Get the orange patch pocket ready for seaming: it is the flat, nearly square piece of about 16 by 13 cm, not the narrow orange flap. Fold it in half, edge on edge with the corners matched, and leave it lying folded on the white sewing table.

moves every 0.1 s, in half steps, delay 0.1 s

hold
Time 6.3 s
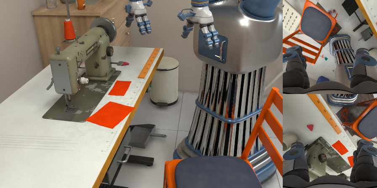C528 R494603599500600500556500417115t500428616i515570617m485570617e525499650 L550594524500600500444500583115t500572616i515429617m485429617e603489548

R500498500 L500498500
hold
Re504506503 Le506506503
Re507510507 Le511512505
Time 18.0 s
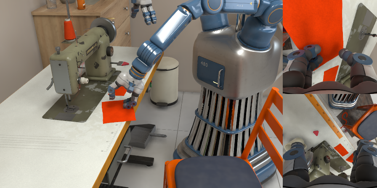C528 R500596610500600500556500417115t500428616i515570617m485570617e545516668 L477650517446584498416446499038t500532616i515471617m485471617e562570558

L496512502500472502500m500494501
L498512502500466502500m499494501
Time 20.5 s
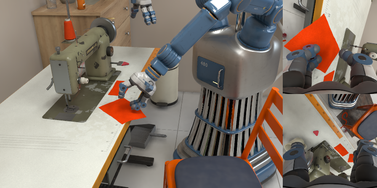C528 R500596610500600500556500417115t500428616i515570617m485570617e545516668 L487646507426565482434425496040t500532616i515469617m485469618e591566525

L535504471488532520500
L536506469488530520500
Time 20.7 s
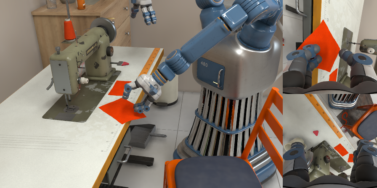C528 R500596610500600500556500417115t500428616i515570617m485570617e545516668 L491647504420559488440420507040t500532616i515469617m485469618e601574517

L538510469488530520500
L539510471488530518500
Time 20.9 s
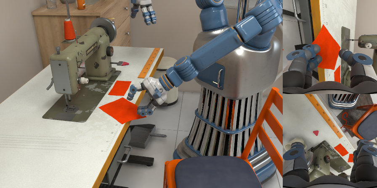C528 R500596610500600500556500417115t500428616i515570617m485570617e545516668 L495647500415553495447417518040t500532616i515469617m485469618e610583513

L531518474490528517500
L520532481490526515500
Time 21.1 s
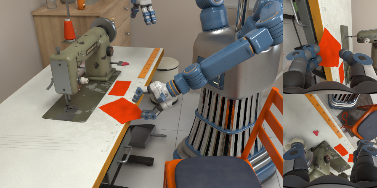C528 R500596610500600500556500417115t500428616i515570617m485570617e545516668 L499649497412547502455415527040t500532616i515469617m485469618e616591511

L509540489492520513500
L499542496495514509500
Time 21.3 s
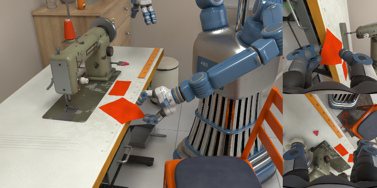C528 R500596610500600500556500417115t500428616i515570617m485570617e545516668 L501653495410542509463414535040t500532616i515469617m485469618e618600511

L496530501497508504500
L498512502498504502500
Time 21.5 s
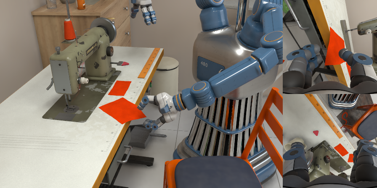C528 R500596610500600500556500417115t500428616i515570617m485570617e545516668 L501657495409540512467413538040t500532616i515469617m485469618e616604512

L500502502
hold
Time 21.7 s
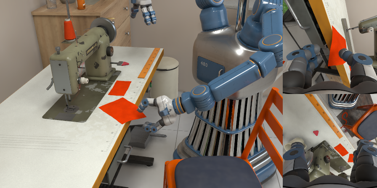C528 R500596610500600500556500417115t500428616i515570617m485570617e545516668 L501658495409539513468413539040t500532616i515469617m485469618e616605512

Lm500501500
L492498501t500495500i500505500m500506500
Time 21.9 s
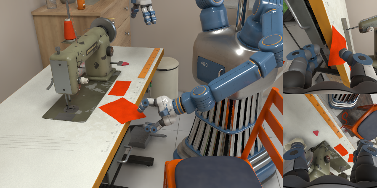C528 R500596610500600500556500417115t500428616i515570617m485570617e545516668 L501658495409539513468413538040t500532616i515469617m485469618e616605512

L478500505
L469504508t500495500i500505500m500506500
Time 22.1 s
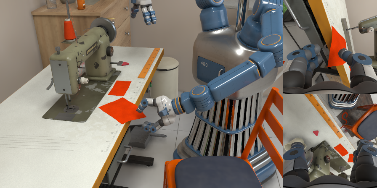C528 R500596610500600500556500417115t500428616i515570617m485570617e545516668 L499658495409539513468413539036t500530616i515471617m485472618e616605513

L463510509t500495500i500505500m500506500
L465506509t500495500i500505500m500506500
